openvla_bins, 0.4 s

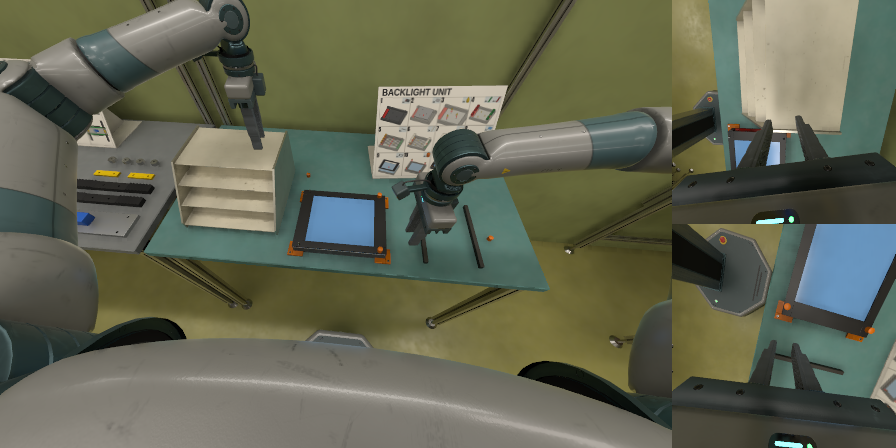R 201 29 588, 0 53 85, -3 -85 53, 28. L -214 -235 619, -5 56 82, -8 -82 56, 43. Base. Head 6 57. Camera 636, 0 -54 -84

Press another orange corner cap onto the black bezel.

197 105 99 127 132 135 64 179 103 171 123 78 86 75 128 128 128 128 128
